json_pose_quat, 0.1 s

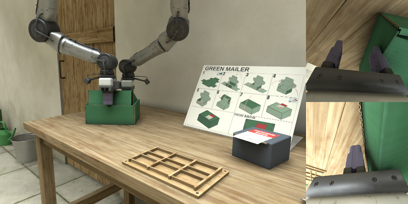R 16 -66 109, 9 1 -100, -98 -15 -9, 0. L -202 -47 85, 0 0 -100, 99 14 0, 60. Base. Camera 938 347 291, -96 -22 -18, -22 97 0
{"right": {"position": [0.016, -0.066, 0.109], "rotation": [0.036, -0.756, 0.652, -0.031], "gripper": 0.000}, "left": {"position": [-0.202, -0.047, 0.085], "rotation": [0.001, 0.654, 0.756, 0.000], "gripper": 0.060}, "base": [0.000, 0.000, 0.000]}

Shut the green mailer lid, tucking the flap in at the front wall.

{"right": {"position": [0.021, -0.065, 0.094], "rotation": [0.032, -0.757, 0.653, -0.028]}, "left": {"position": [-0.202, -0.047, 0.084]}}
